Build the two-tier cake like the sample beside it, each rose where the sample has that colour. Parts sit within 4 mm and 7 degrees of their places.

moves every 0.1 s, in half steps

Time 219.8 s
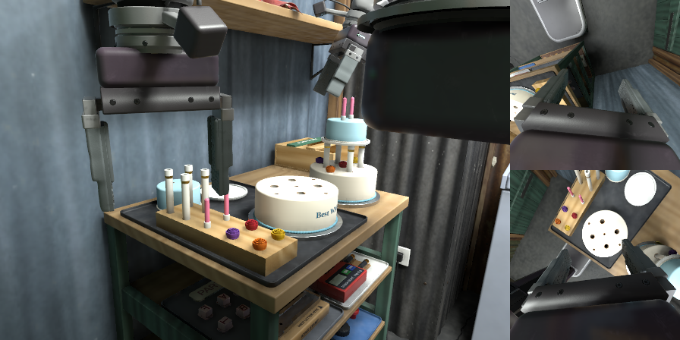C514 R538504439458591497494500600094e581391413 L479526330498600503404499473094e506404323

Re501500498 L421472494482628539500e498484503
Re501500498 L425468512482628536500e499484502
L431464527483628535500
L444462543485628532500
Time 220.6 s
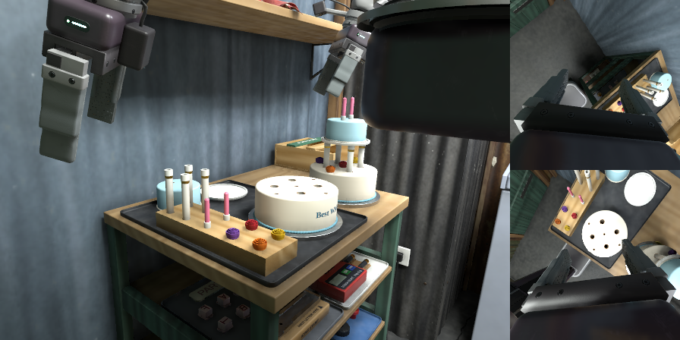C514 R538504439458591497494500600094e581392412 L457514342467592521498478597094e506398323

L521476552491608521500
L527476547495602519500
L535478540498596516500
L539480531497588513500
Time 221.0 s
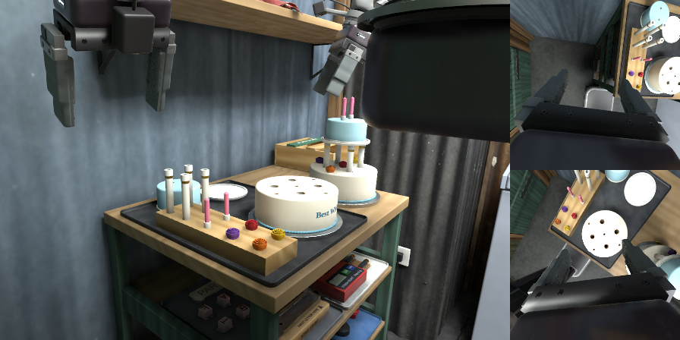C514 R538504439458591497494500600094e581392412 L462508354479589540577490563094e506395323

L541484519497580510500
L540486511495572509500
L540490504495562506500
L537492498496552505500
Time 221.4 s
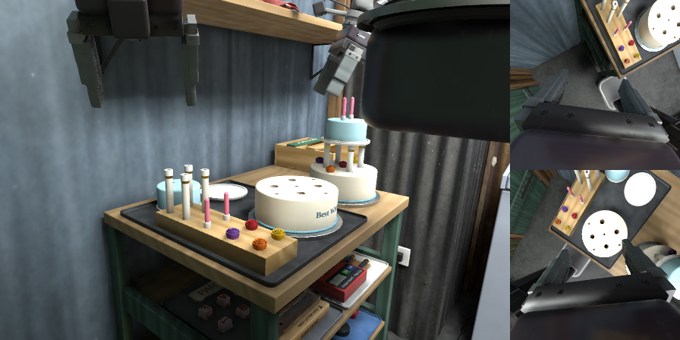C514 R538504439458591497494500600094e581392412 L471505357495590544599498514094e506393323

L529494495498544503500
L523496493499534502500
L516496495497524500500
L511496496498514499500
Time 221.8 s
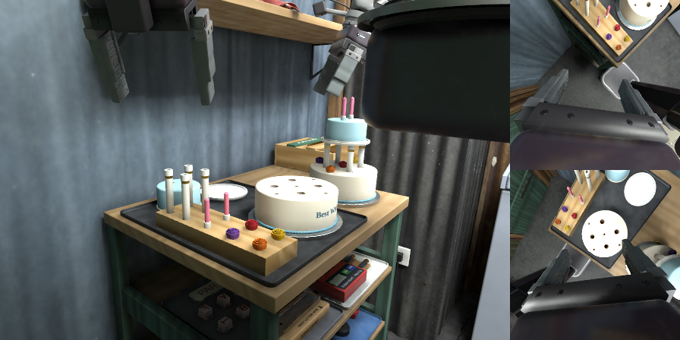C514 R538504439458591497494500600094e581392412 L476504356505591542599500488094e507393323

L507498498500506500500
hold
L501500498500500500500
hold
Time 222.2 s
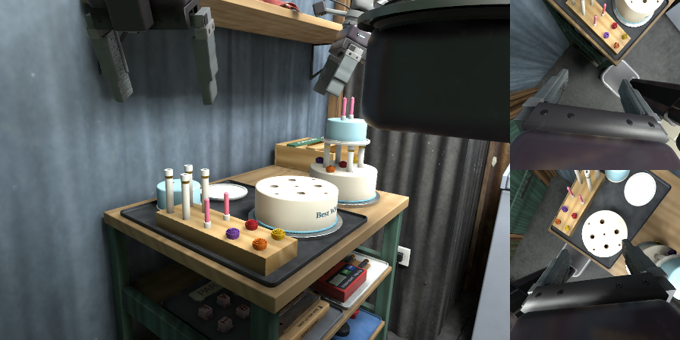C514 R538504439458591497494500600094e581392412 L476504356507591542599500485094e507393323

hold
R496506495
R487516487500500500491
R472536478500498500500
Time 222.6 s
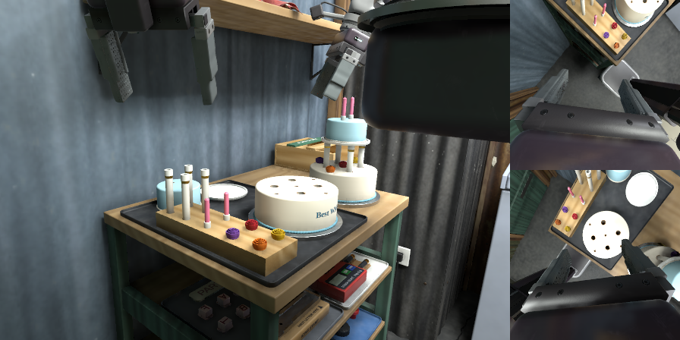C514 R535507437458591497494500600085e580393413 L476504356506591542599500485094e506393323

R458554470500496500482
R447568464500494500500e442552513
R442574460500492500491e437560509 Le503504500
R444574459502492501500e440566499 Le500502500
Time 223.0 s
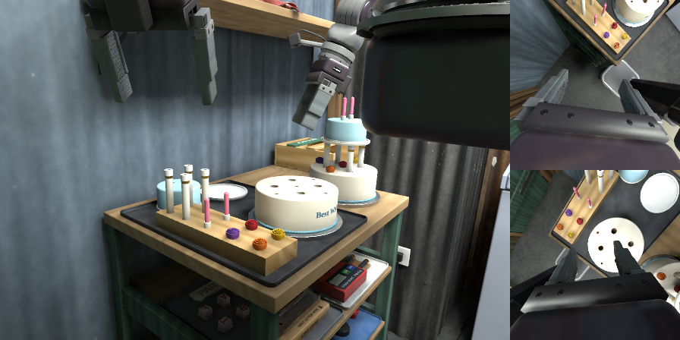C514 R524522429459591495489501599066e568403416 L476504356506591542599500485094e507393323

R444574459502492501490
R445574460502492501500
R447576461500492500488
R448578462500492500500 L503498500
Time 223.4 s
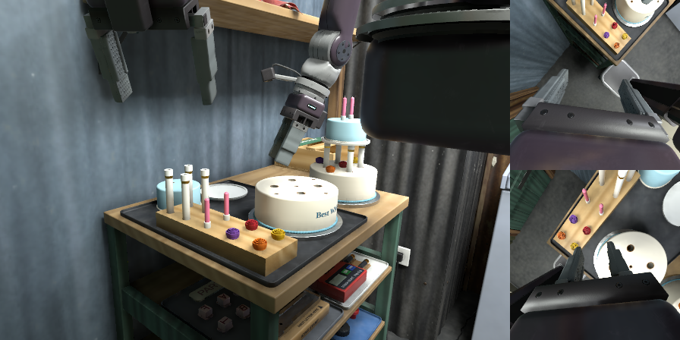C514 R513537422460591493484500599044e555419414 L476504356506591542599500485094e507393323

R450580463502492501500
R456582468502494501500
R464582472502496501500
R476566482
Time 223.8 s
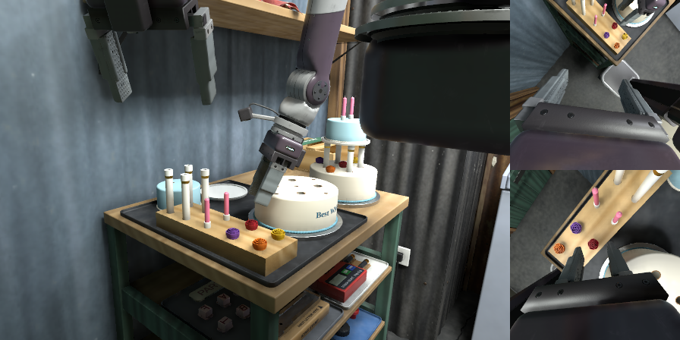C514 R502557414461592492479500598044e545436411 L476504356506591542599500485094e507393323

R490546490499498502500
R500524497499498502500
R502508501e511514496 Le498500503
hold
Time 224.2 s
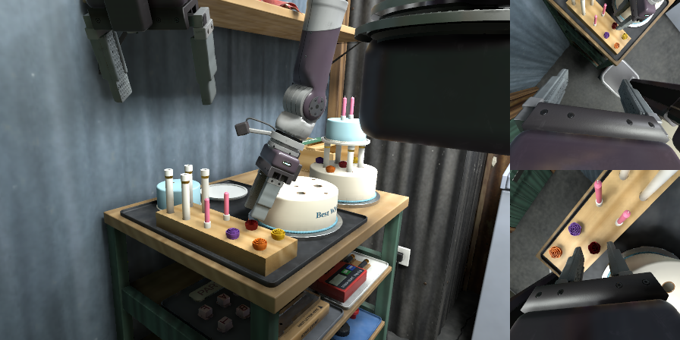C514 R501562414461592491478500598044e544443410 L476504356507591542599500485094e507393323

hold
hold
hold
R494510495
R488520493
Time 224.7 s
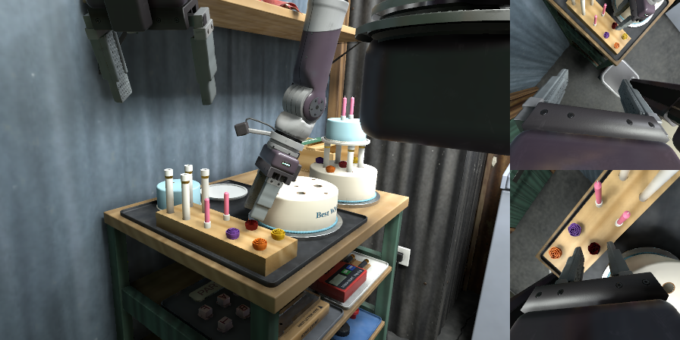C514 R500563414461591491478500598044e544444410 L476504356507591542599500485094e507393323

R489524494
R495520496500500500497
R500514497
R501506498502500501497
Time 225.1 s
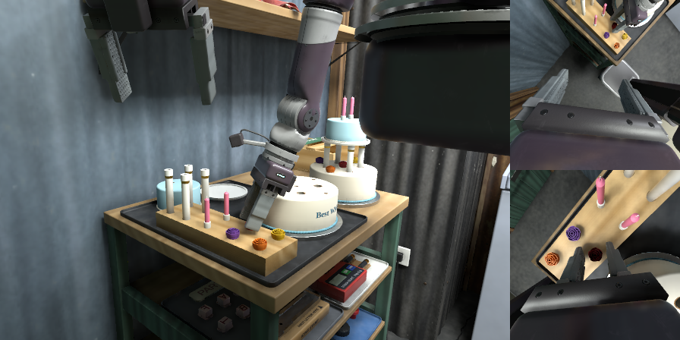C514 R499567413461592491479500598041e543449409 L476504356507591542599500485094e507393323

hold
R503498500500500500497
R502498501
R502498501500500500497
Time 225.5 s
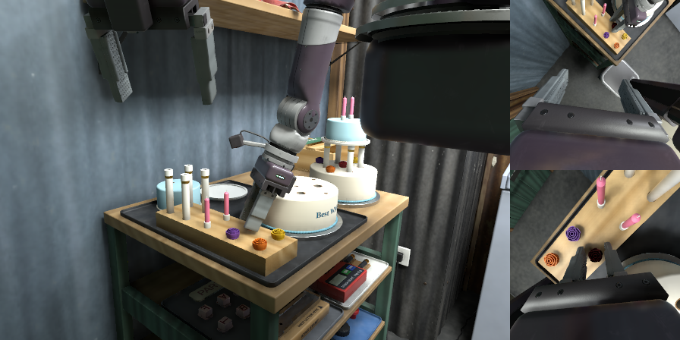C514 R498568413461592491478500598035e543449409 L476504356507591542599500485094e507393323

hold
R503498500500500500497
hold
R503500500500500500497
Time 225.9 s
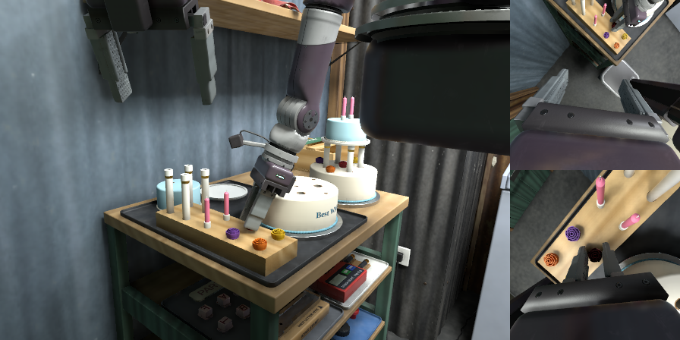C514 R498568413461592491478500598029e543449409 L476504356507591542599500485094e507393323

hold
R503498500499500502497
hold
R503498500500500500497
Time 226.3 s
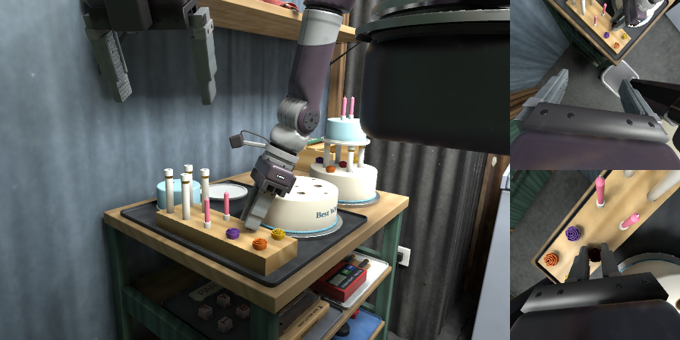C514 R498568413460591491478500598024e543449409 L476504356507591542599500485094e507393323

hold
hold
R503488500
R503474500
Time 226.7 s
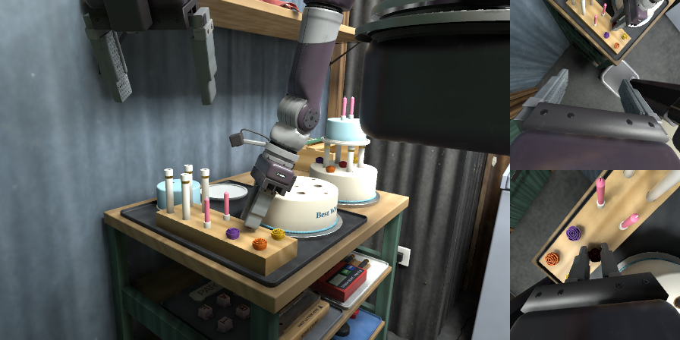C514 R499566413461592491478500598024e543449409 L476504356507591542599500485094e507393323

R503460500
R501456498
R501470498
R503488500
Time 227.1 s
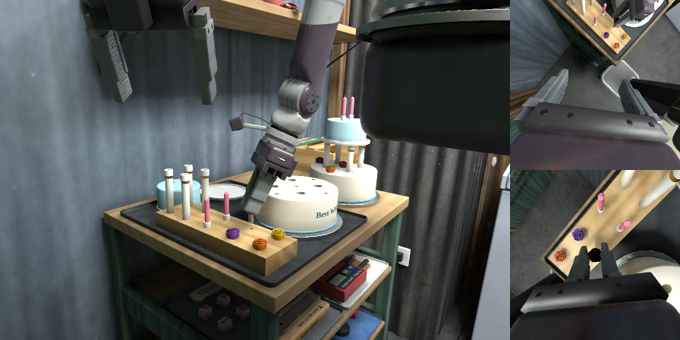C514 R499559413461592491478500598024e544441409 L476504356507591542599500485094e507393323

hold
hold
R503482500
R506462502
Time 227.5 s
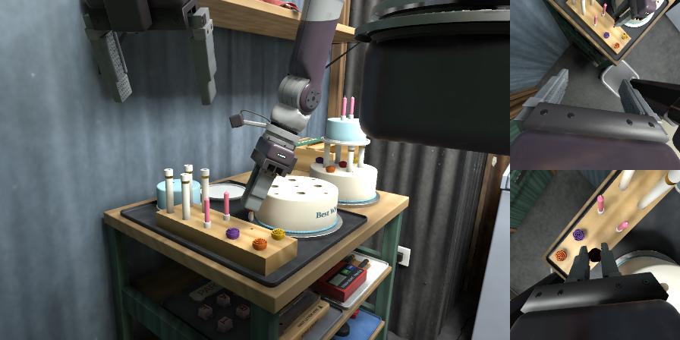C514 R499557413461591491478500598024e544440409 L476504356507591542599500485094e507393323

R518440516
R534428534
R553440556
R567464573
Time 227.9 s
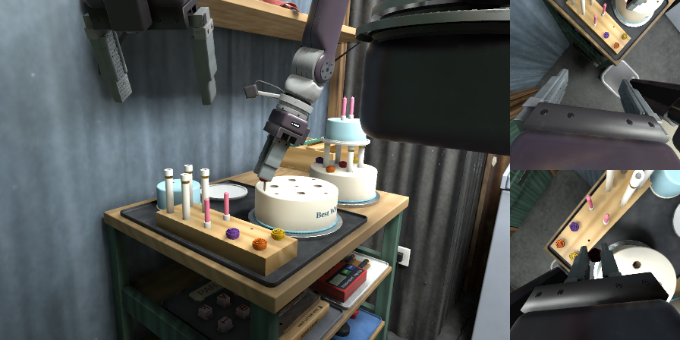C514 R507544422460591491478500598024e550427413 L476504356507591542599500485094e507393323

R574488581
R576500582
R575506579
R572508574
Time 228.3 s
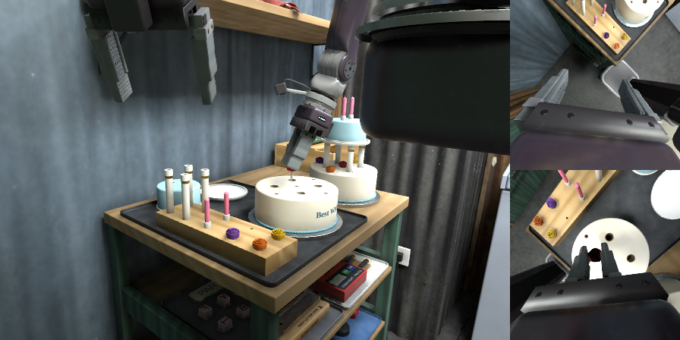C514 R522544439460591491478500598024e559425426 L476504356507591542599500485094e507393323

R554508557
R537506537
R519504518
hold
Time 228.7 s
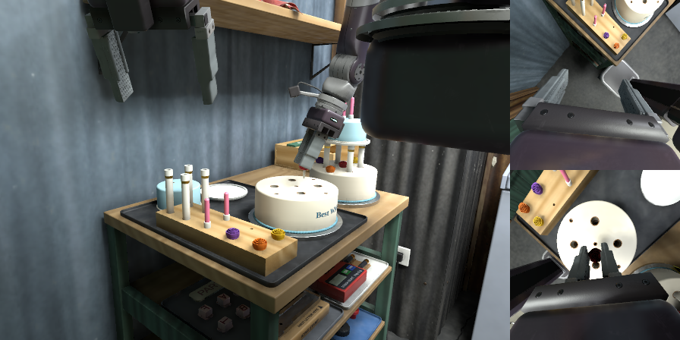C514 R529545446461591491478500598024e564427434 L476504356506591542599500485094e507393323

hold
hold
R503498500
hold
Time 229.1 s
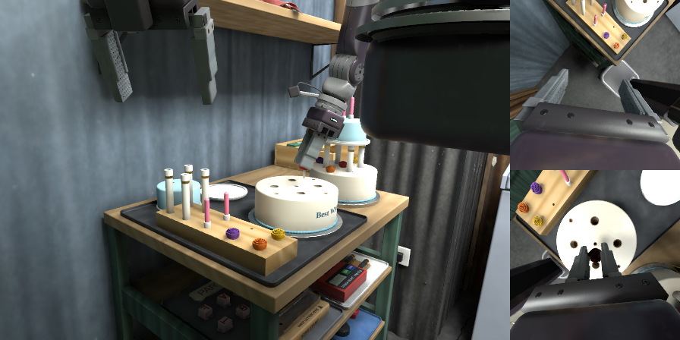C514 R529545446461592491478500598024e564427434 L476504356507591542599500485094e507393323

hold
hold
R490502497
R479506494
R479510491
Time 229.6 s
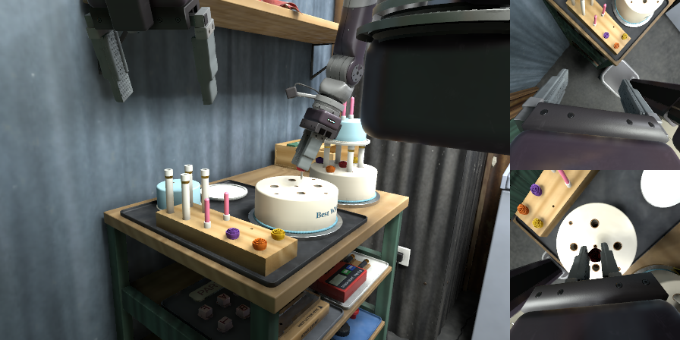C514 R527546446461592491478500598024e563428433 L476504356506591542599500485094e507393323

R485510493
R495512496
R501516498
R501524498
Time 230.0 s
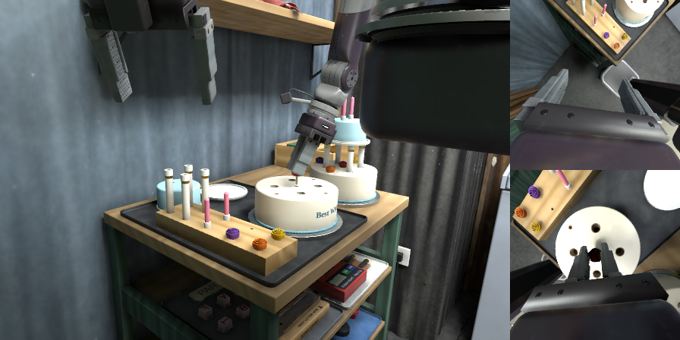C514 R524549445461592491478500598024e561431433 L476504356507591542599500485094e507393323

R501528498
R501526498
R503518500
hold
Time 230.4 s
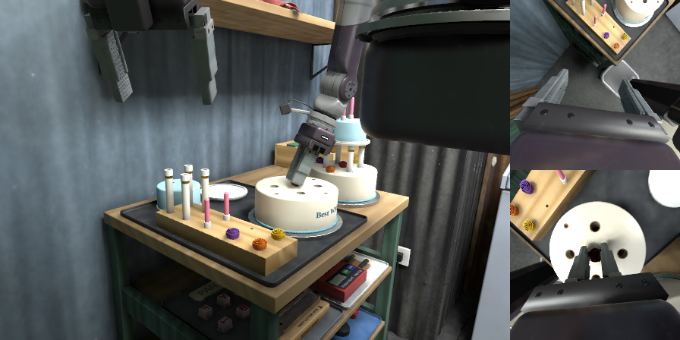C514 R524555445461592491478500598024e560436434 L476504356507591542599500485094e507393323

hold
hold
R503498500500500500520
hold
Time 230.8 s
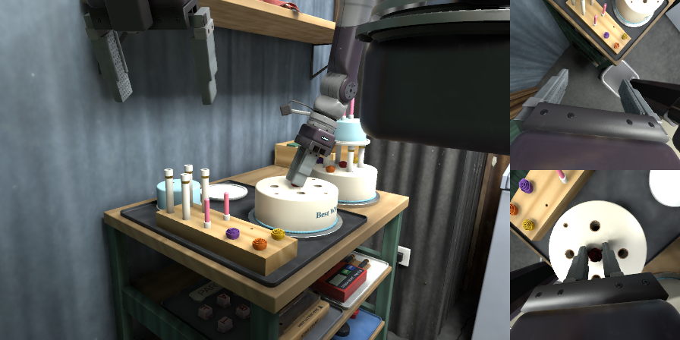C514 R524555445461592491478500598043e560436434 L476504356507591542599500485094e507393323

hold
hold
R501492498
R501482498
R501468493500498500500
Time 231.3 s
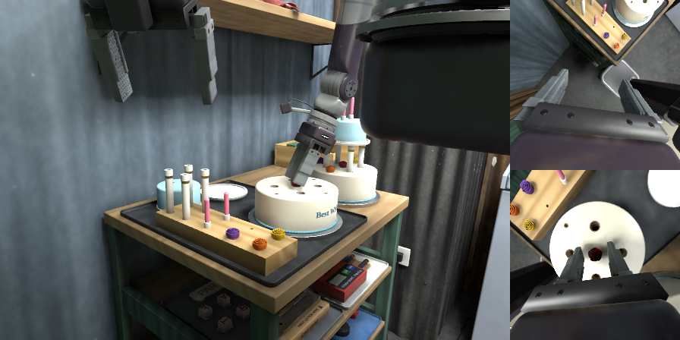C514 R524553445461592491478500598044e560434434 L476504356507591542599500485094e507393323

R498456483500496500500
R488460463500492500500
R478478434500488500500
R470500415500486500500
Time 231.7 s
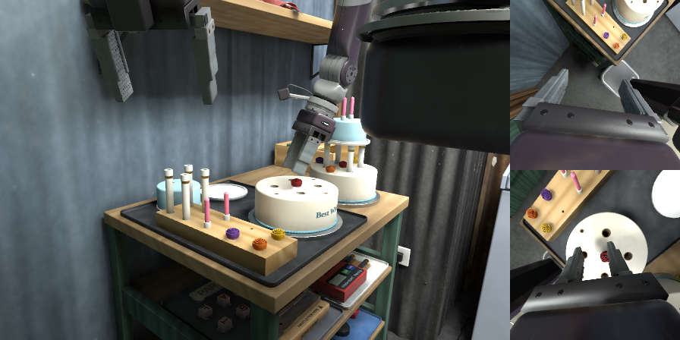C514 R522546437462592489473500596044e559428428 L476504356506591542599500485094e507393323

R466514410500486500500
R467524409499486502500
R469530410499486502500
R470532411500488500500
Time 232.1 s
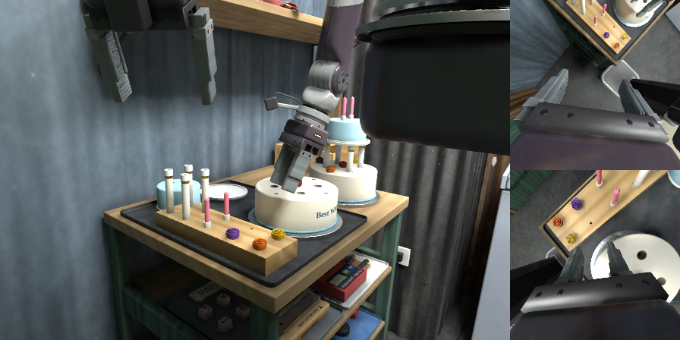C514 R514551418463592486463500593044e553432416 L476504356507591542599500485094e507393323

R470534411500488500500
R469532413499488502500
R471532417499488502500
R477528432499492502500
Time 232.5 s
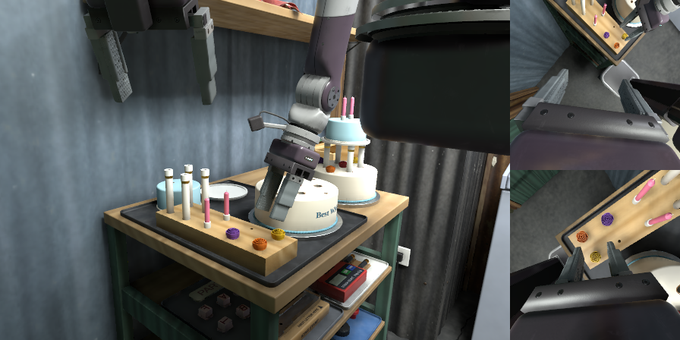C514 R507558399465592483455500590044e547439403 L476504356506591542599500485094e507393323

R484520452
R492510474
hold
Re510506497 Le499500502
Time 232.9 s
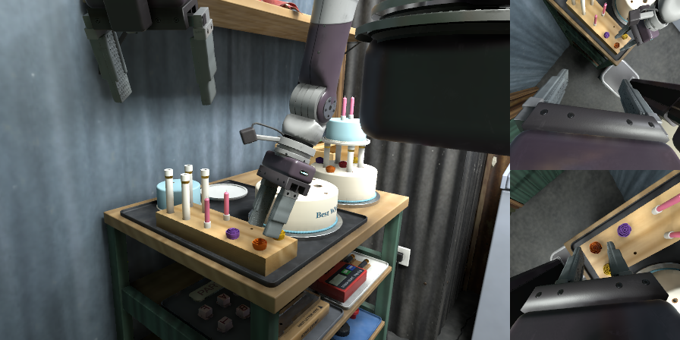C514 R505561392465592482454500589044e546442399 L476504356507591542599500485094e507393323

R502498501
hold
hold
R494510495
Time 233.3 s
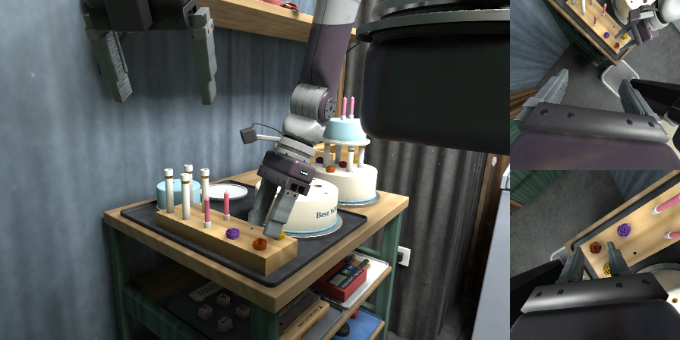C514 R505561393464592482454500589044e547443398 L476504356507591542599500485094e507393323

R488520493
R489526494
R495524496500500500497
R501516498
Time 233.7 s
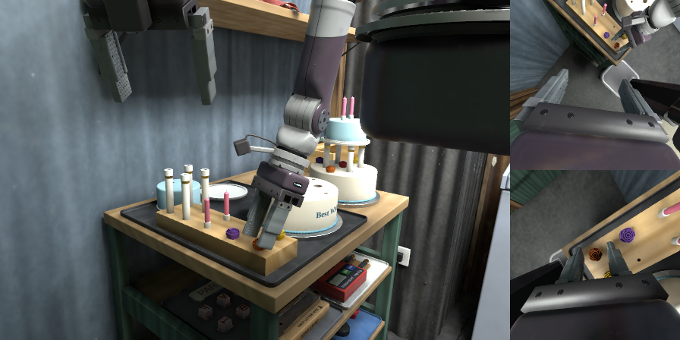C514 R502567391465592482454500589041e544448398 L476504356507591542599500485094e507393323

R503506500502500501497
R503500500
R500498500500500500497
hold
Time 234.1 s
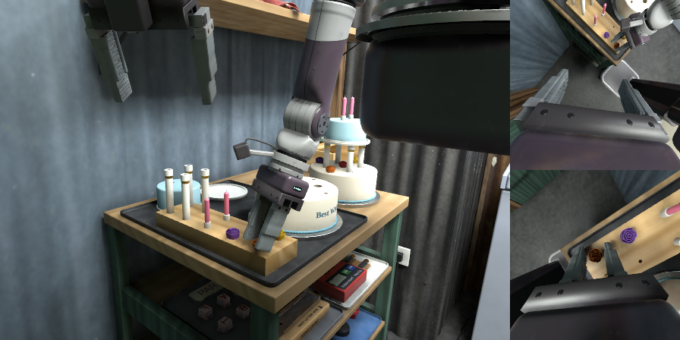C514 R502568391465592482454500589035e544449397 L476504356507591542599500485094e507393323

R502498501500500500497
hold
R503498500500500500497
hold
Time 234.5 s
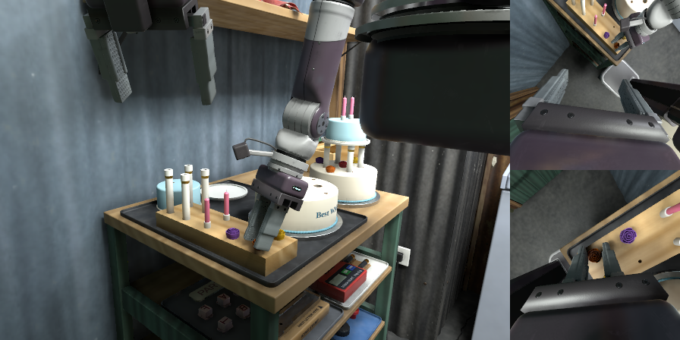C514 R502568391465592482454500589029e544449398 L476504356507591542599500485094e507393323

R503498500500500500497
hold
R503498500499500502497
hold
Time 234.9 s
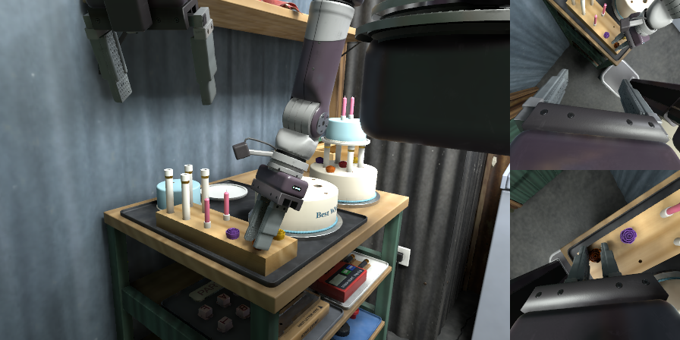C514 R502568391465592481454500589024e544449398 L476504356507591542599500485094e507393323

R503498500502500501497
hold
R503492500500500500497
R503482500
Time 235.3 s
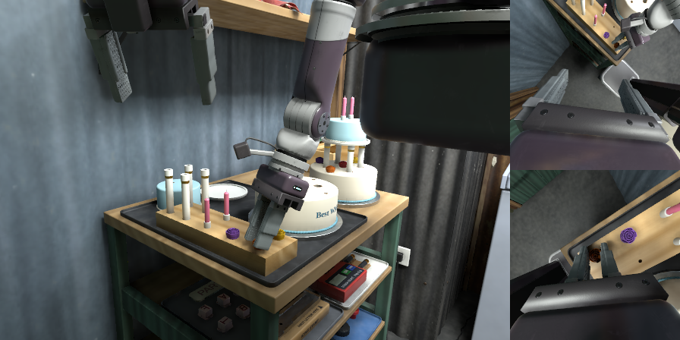C514 R502567391465592482454500589023e545448397 L476504356507591542599500485094e507393323

R502468501
R503456500500498500497
R504462498
R503480500500500500500
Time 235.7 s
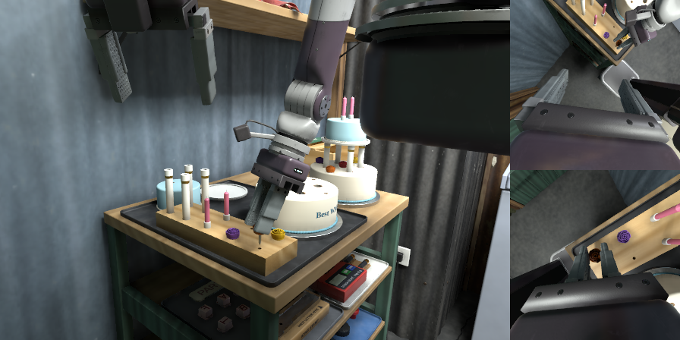C514 R502559391464592482454500589023e546441397 L476504356507591542599500485094e507393323

hold
hold
hold
R505486504
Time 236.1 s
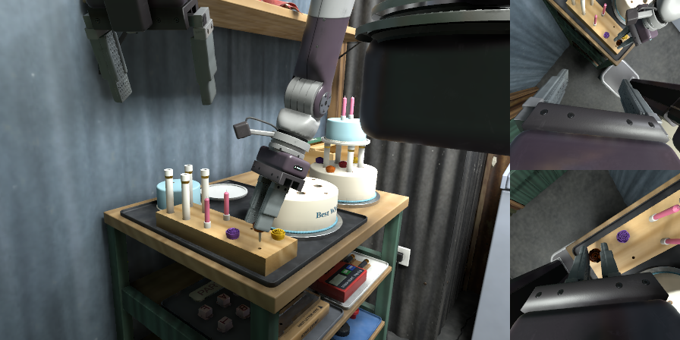C514 R502559391465592482454500589023e546441397 L476504356507591542599500485094e507393323

R510470513
R523458538
R539456564
R548460581
